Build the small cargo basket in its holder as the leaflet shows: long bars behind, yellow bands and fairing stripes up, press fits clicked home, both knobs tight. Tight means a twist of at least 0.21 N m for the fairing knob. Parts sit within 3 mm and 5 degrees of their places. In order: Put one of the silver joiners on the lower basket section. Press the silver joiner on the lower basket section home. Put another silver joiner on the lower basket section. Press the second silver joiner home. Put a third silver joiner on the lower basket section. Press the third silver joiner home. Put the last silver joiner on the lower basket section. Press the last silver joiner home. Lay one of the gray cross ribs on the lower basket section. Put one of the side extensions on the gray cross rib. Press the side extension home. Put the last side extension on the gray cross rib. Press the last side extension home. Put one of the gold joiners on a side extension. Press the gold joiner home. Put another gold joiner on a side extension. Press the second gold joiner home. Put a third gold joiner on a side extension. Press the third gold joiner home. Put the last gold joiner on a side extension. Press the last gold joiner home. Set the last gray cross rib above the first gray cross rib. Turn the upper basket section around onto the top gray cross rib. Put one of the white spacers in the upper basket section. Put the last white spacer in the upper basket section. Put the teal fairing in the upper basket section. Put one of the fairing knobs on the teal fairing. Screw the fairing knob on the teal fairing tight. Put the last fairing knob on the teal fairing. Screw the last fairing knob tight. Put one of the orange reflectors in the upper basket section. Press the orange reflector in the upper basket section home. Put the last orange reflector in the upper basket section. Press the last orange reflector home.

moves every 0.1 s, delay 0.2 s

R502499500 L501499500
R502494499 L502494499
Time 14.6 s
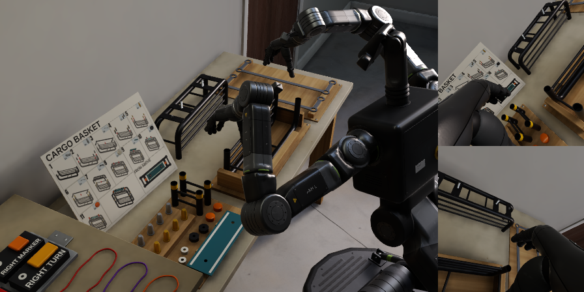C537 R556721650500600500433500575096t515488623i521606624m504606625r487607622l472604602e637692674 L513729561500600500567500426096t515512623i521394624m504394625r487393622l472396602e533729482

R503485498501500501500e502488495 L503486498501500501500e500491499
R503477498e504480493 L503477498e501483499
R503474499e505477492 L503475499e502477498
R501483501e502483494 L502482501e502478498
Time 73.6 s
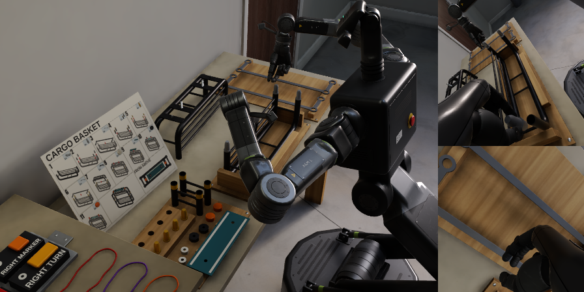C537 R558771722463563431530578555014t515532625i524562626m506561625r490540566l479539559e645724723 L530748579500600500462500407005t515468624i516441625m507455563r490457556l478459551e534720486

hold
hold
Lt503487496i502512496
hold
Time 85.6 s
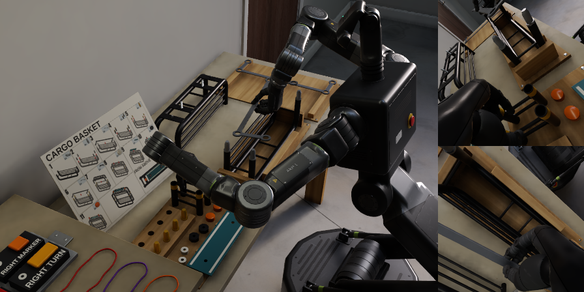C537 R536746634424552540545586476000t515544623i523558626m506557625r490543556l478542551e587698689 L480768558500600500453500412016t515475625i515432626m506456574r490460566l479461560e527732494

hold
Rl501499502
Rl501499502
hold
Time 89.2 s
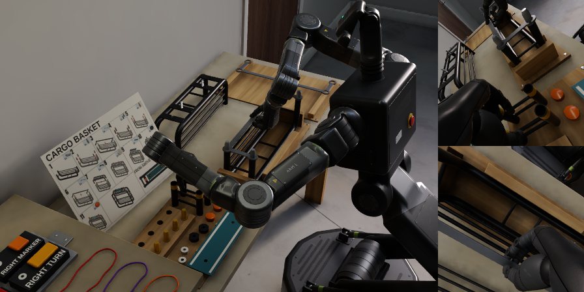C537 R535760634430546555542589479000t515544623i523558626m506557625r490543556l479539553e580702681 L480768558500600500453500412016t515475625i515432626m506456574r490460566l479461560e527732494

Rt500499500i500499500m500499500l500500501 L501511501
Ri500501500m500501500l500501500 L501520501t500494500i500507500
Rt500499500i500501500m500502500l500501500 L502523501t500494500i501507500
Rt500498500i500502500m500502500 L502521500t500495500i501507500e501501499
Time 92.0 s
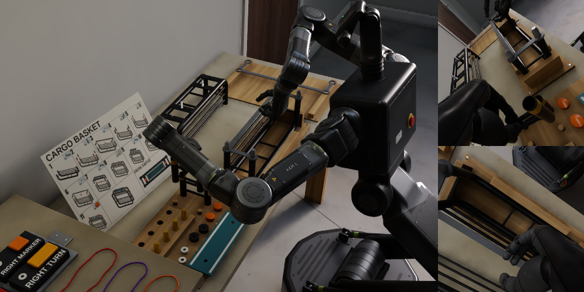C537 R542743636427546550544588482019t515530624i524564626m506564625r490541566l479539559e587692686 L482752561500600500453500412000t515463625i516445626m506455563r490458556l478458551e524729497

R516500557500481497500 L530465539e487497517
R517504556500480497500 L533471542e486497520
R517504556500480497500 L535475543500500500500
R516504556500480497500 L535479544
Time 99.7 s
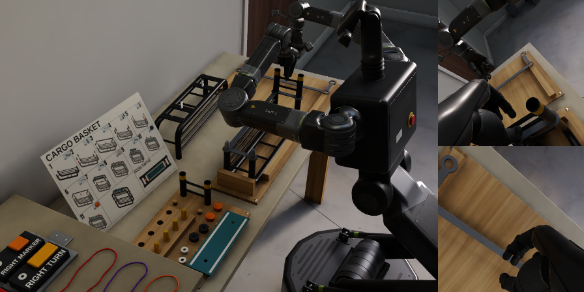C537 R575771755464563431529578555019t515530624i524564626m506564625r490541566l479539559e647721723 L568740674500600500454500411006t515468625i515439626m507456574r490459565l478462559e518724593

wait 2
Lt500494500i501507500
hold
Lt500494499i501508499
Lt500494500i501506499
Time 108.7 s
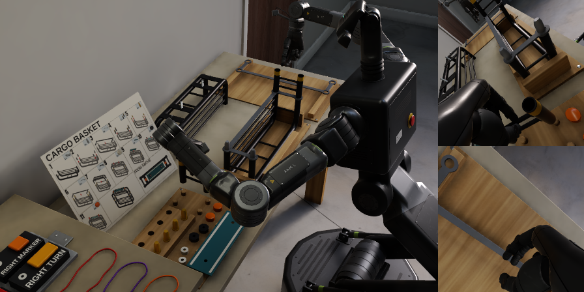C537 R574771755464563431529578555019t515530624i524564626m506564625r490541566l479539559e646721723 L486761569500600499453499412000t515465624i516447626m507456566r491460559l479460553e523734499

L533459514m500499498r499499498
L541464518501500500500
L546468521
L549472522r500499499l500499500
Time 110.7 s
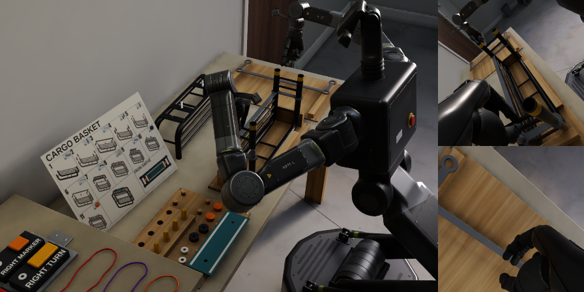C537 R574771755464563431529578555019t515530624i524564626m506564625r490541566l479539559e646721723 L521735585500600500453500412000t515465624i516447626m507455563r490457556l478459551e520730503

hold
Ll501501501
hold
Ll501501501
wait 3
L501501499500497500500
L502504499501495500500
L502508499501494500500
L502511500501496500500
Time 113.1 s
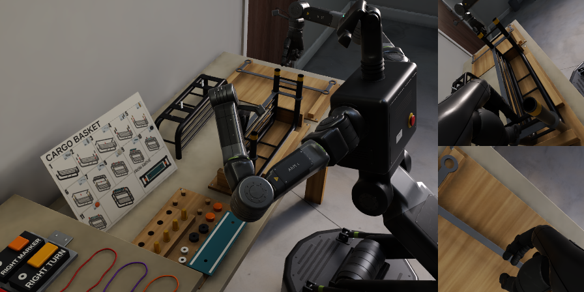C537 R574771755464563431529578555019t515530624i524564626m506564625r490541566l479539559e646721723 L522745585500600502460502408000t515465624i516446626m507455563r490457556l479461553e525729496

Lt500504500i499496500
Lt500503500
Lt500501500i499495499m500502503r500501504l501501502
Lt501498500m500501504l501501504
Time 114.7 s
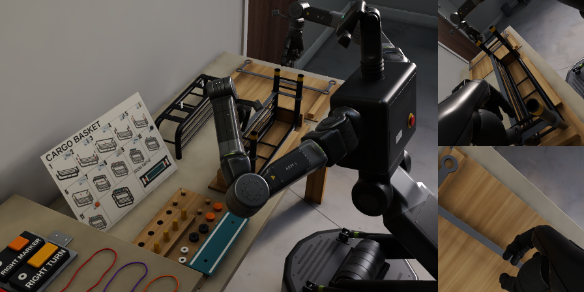C537 R574771755464563431529578555019t515530624i524564626m506564625r490541566l479539559e646721723 L522740585499600501453501412005t515468624i515438625m506457574r490459566l479461560e522729499

Lt500496500i500504500
hold
Lt500496500i501504500
Lt500497500i501504500
Lt500497500i501504500
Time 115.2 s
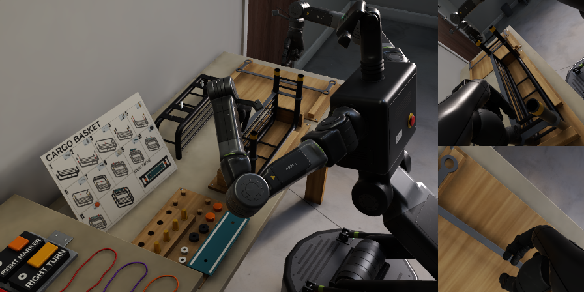C537 R575771755464563431529578555019t515530624i524564626m506564625r490541566l479539559e646721723 L522740585499600501453501412000t515464624i516442625m506457574r490459566l479461560e522729499

Lt500497500i500504500
Lt500497500i500504500
L500500499t500497500i500504500
L500505499
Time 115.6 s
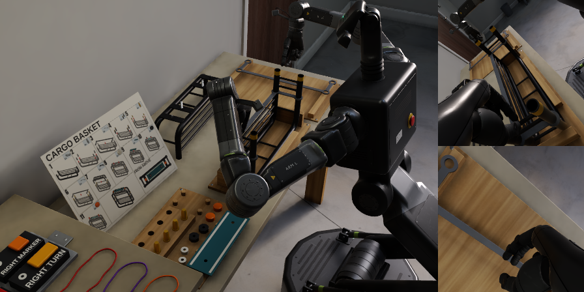C537 R574771755464563431529578555019t515530624i524564626m506564625r490541566l479539559e646721723 L522740585499600501453501412000t515461624i516446626m506457574r490459566l479461560e522729499

L500511499t501490497i502511496m500500499r500500499l500500499
L501514499t503476489i505525488m500500497r500500497l501500498
L501513499t502482493i504518492l501499497
L501512499t501486495i502513495m500500497r500500497
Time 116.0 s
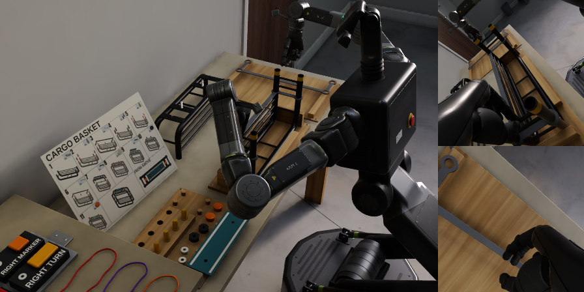C537 R575771755464563431529578555019t515530624i524564626m506564625r490541566l479539559e646721723 L521743585499600502453501412000t515459624i517450625m506456573r490459565l479461559e524729497

L500509498t501492498i501507498m500500497r500500497l500500497
L500500498r500499498l500500499
L500491498m500500499
L500490498m500500501r500500501
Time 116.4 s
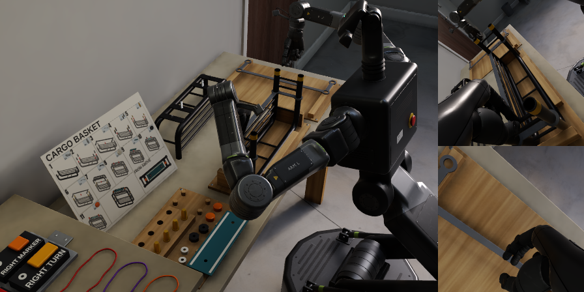C537 R575771755463563431529578555019t515530624i524564626m506564625r490541566l479539559e646722723 L522743585498600502453501412000t515460625i517449625m506456569r490459561l479461555e523730498

Lt501491497l500500501
Lt501490497i502510497
Lt501489496i502511496
Li501510496
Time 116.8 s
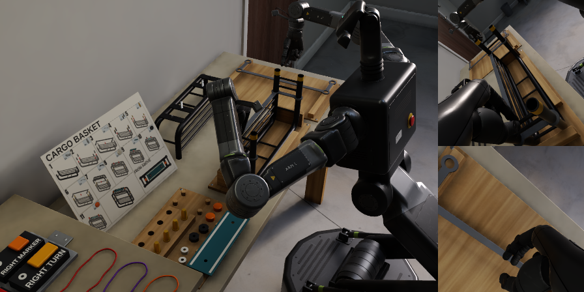C537 R574771755464563431529578555019t515530624i524564626m506564625r490541566l479539559e646722723 L522741585499600501453501412000t515459625i517449625m506456570r490459562l479461556e523730499

L500499500t501496499i499500500m500500501r500500501
Lt501497500m500500502r500500502l500500502
Li500499500m500500503r500500502
Lt501492498i501505498m500500499r499500500l501500500
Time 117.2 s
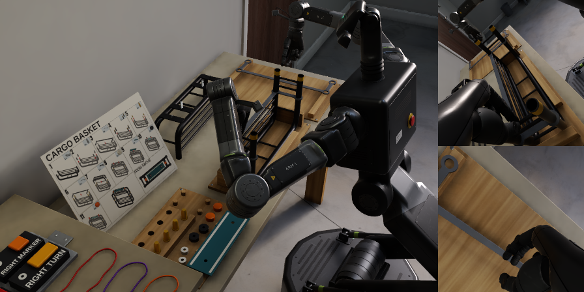C537 R574771755464563431529578555019t515530624i524564626m506564625r490541566l479539559e646721723 L521740585499600501453501412000t514461625i517450625m506456571r490459563l479461557e522730499

Lt501493498i501505499r500500499
Lt500497499i500499500m500500499
Lm500500502r500500501l500500501
Lt501494498i501505499m500500501r500500501l500500501
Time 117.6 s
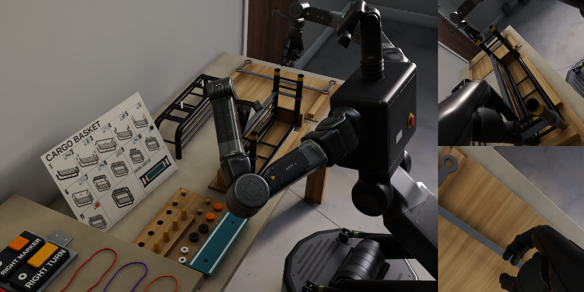C537 R574771755464563431529578555019t515530624i524564626m506564625r490541566l479539559e646721723 L521740585499600501453501412000t514460625i517448626m506456571r490459563l479461557e522730499

L501497499r499500500l500499500
L501489499t501501499i500499500l501500500
L498481497500498500500t500513500i498487501m500500502r500500501l500500501
L488480487500494500500t500519500i498480500r500500502
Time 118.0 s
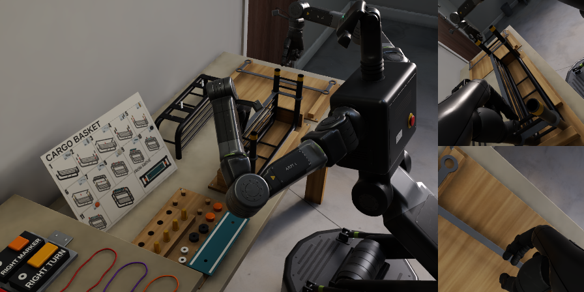C537 R574771755464563431529578555019t515530624i524564626m506564625r490541566l479539559e646721723 L522739585499600501453501412000t515459625i517447626m506456572r490459564l479460558e522730500

L478486476500490500500t500517500m500500502l500500502
L470502467500486500500
L466515463500484500500
L464522462499483499500
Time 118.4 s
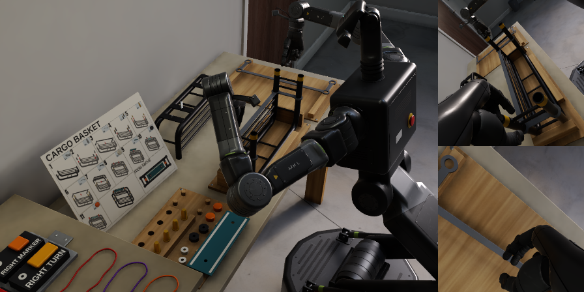C537 R574771755464563431529578555019t515530624i524564626m506564625r490541566l479539559e646721723 L514734577499600502464501407020t515477624i515428626m506456574r490459566l479461560e526726494

L464523462499483500500
L463523462500482500500
L463523461500482500500
L464522462500483500500
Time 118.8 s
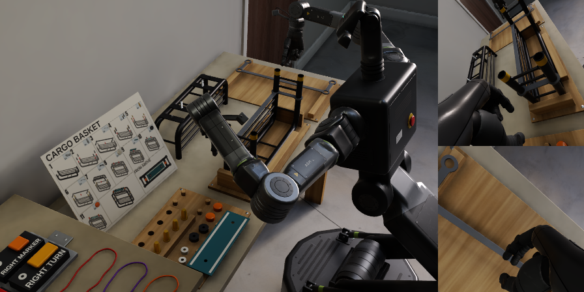C537 R574771755464563431529578555019t515530624i524564626m506564625r490541566l479539559e646722723 L499744562500600500487500401021t515478624i515428626m506456574r490459566l479461560e541713481

L465524463500484500500
L466528465499486501500
L471532469499488501500
L479537477499490500500
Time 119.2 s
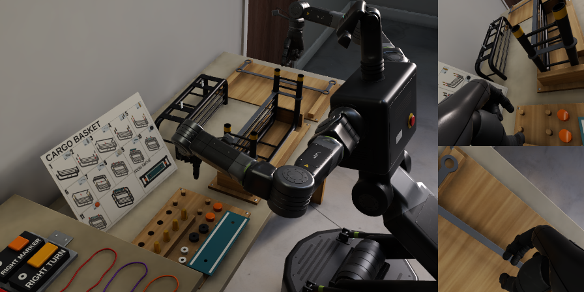C537 R574771755464563431529578555019t515530624i524564626m506564625r490541566l479539559e646722723 L486752550500600501507501400021t515478624i515428626m506456574r490459566l479461560e546708479

L488538486500492500500
L495535494
L499526498500498501500
L501513500500499501500
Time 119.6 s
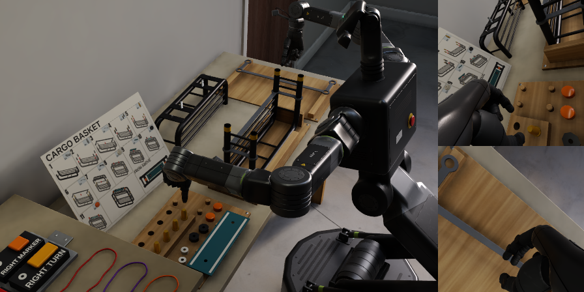C537 R574771755464563431529578556019t515530624i524564626m506564625r490541566l479539559e646722723 L478767541501600500519500402021t515478624i515428626m506456574r490459566l479461560e546708479

L501504500
hold
L501499500
Lt500499500i500502500
L501503500t500494500i500506500
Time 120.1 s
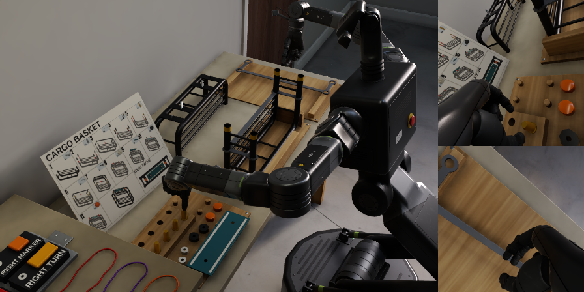C537 R574771755464563431529578556019t515530624i524564626m506564625r490541566l479539559e646721723 L478772541500600500521500402021t515478624i515428626m506456574r490459566l479461560e545708479

L501510500i500506500
L501519500t500495500i500507500
L501526500t500496500i500507500
L501527500t500496500i500507500
L501522500t500496500i500507499
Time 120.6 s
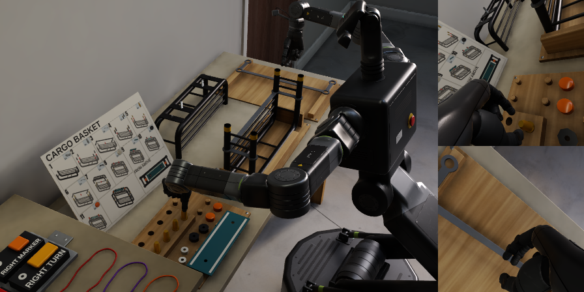C537 R574771755464563431529578556019t515530624i524564626m506564625r490541566l479539559e646722723 L478778541500600500521500402012t515472624i515435626m506456574r490459566l479461560e544710480

L501514500t500496500i501507500
L501506500t500500499i500502499
Lt500495499i501507498l500500499
Lt501490497i502511496m500500497r500500497l500500497
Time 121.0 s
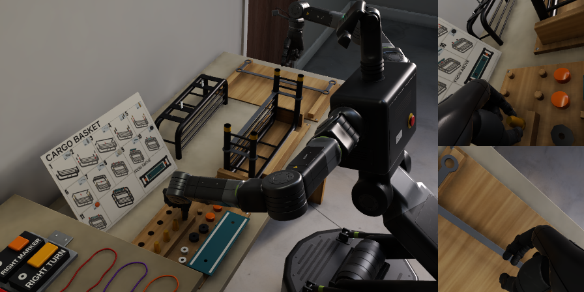C537 R574771755464563431529578556019t515530624i524564626m506564625r490541566l479539559e646721723 L478786542500600500521500402006t515469625i516441627m506456574r490459566l479461560e543712480

Lt501487496i502514495l501500497
Lm500500497r500500497
Lt501487496i502514495m500500497r500500497l501499498
Lm500500497l501500498
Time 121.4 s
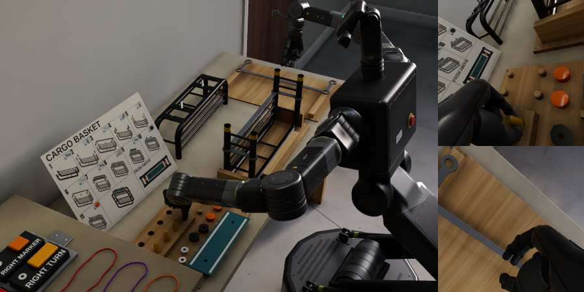C537 R574771755464563431529578555019t515530624i524564626m506564625r490541566l479539559e646722723 L478786542500600500521500402004t515468624i516442626m506456572r490459563l478460557e543712480

Lm500500497r500500497l500500498
L501497499m500500497r500499497l500500498
L501488499
L501477499m500500497r500499497l500499498
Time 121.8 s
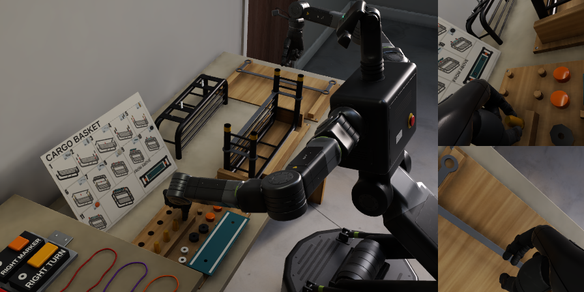C537 R574771755464563431529578555019t515530624i524564626m506564625r490541566l479539559e646722723 L478786541500600500521500402004t515468624i516442626m506456568r490459560l479460554e543712480

L501464500
L501456501m500500497r500499498l500499498
L502451503
L504451506500501499500
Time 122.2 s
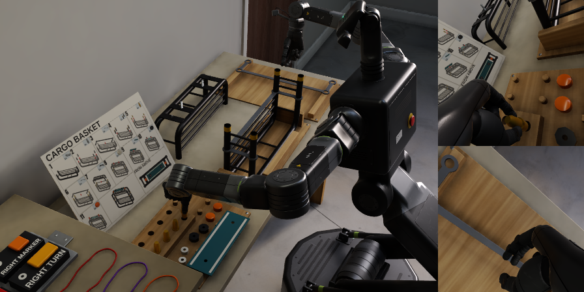C537 R574771755464563431529578556019t515530624i524564626m506564625r490541566l479539559e646721723 L478774541500600500521500402004t515468624i516442626m506456565r490458557l478459552e545709479

L508453512
L512454519500501500500
L517457528e496506501
L521460535500501500500
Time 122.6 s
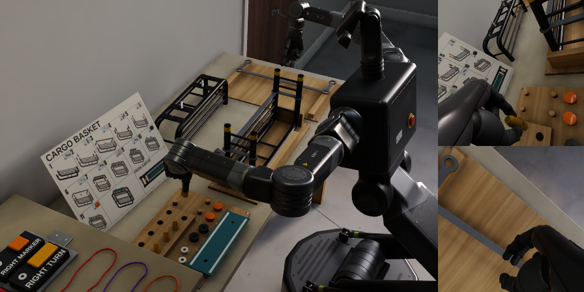C537 R574771755464563431529578556019t515530624i524564626m506564625r490541566l479539559e646722723 L481756546500600500520500402004t515468624i516442626m506456563r490458556l478459551e546707479

L524464541
L526469543500502500500
L526470544500502500500
L526470544500502500500
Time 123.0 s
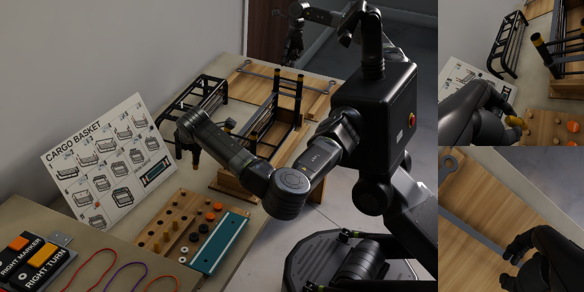C537 R574771755464563431529578555019t515530624i524564626m506564625r490541566l479539559e646721723 L490742561500600500518500402004t515468624i516442626m506456563r490458556l478459551e541713481

L526472544
L527473546500502500500t502487496m500499499r500499499
L528476546
L529479548500502500500
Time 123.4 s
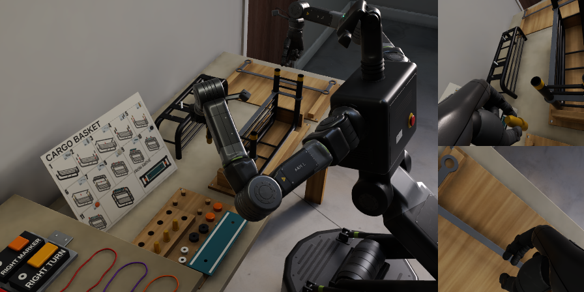C537 R574771755464563431529578556019t515530624i524564626m506564625r490541566l479539559e646721723 L500731579500600500516500401005t515468624i516442626m506456563r490458556l478459551e524727496

L529484548500502499500
L530487549501502499500e474495551
L529491549501502500500
L530494549501502500500
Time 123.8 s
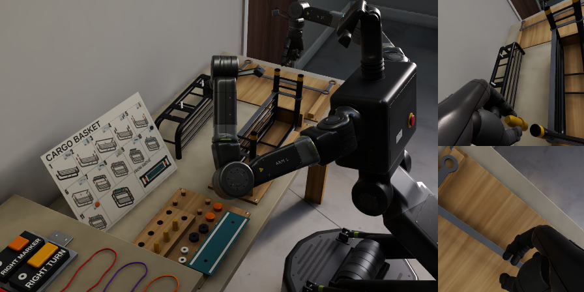C537 R574771755464563431529578555019t515530624i524564626m506564625r490541566l479539559e646721723 L510725596500600499513499401005t515468624i516442626m507455563r490457556l478459551e514729513

L530496550500502500500
L530497550500502500500
L530497550
L530497549501502500500
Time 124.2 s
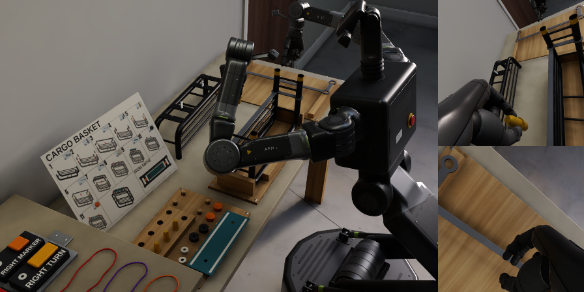C537 R575771755464563431529578555019t515530624i524564626m506564625r490541566l479539559e646721723 L523722618500600499511499401005t515468624i516442626m507455563r490457556l478459551e505725539

L529497549t503487496
L529497549501502500500
L529497549
L529497549501502500500
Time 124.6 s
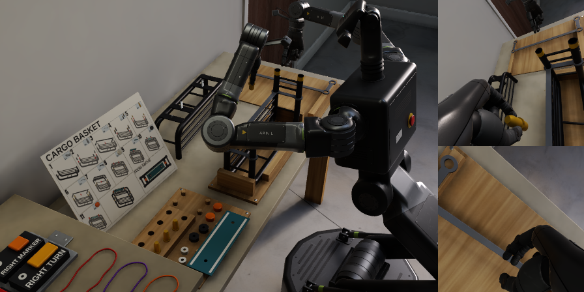C537 R575771755464563431529578555019t515530624i524564626m506564625r490541566l479539559e647721723 L535722638500600499508499400005t516468624i516442626m507455563r490457556l478459551e505721561

L530497549
L530497548501502500500e516486544
L530497548501502500500e517478538
L528498547e519478536
